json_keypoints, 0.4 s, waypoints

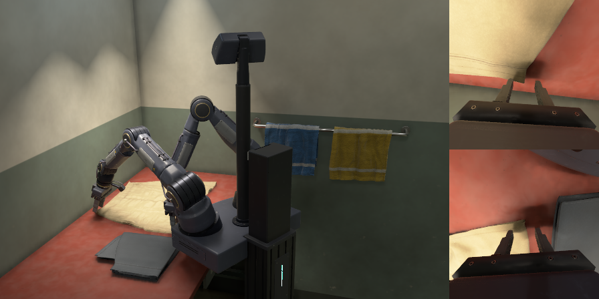R 292 89 865, 0 0 -100, -50 87 0, 46. L 693 242 868, 29 17 -94, -54 84 -2, 46. Base. Camera -1086 1091 1768, 69 -65 -32, -69 -72 -2
{"right": {"points": [292.0, 89.7, 984.6, 308.5, 60.8, 864.7, 275.5, 118.0, 864.5]}, "left": {"points": [657.4, 221.2, 980.5, 675.1, 269.3, 867.1, 710.4, 214.0, 868.2]}, "base": [0.0, 0.0, 0.000]}

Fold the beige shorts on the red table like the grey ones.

{"right": {"points": [292.6, 88.6, 955.1, 309.1, 59.8, 835.2, 276.1, 117.0, 835.1]}, "left": {"points": [658.5, 220.7, 951.4, 676.3, 269.1, 838.2, 711.3, 213.6, 838.9]}}
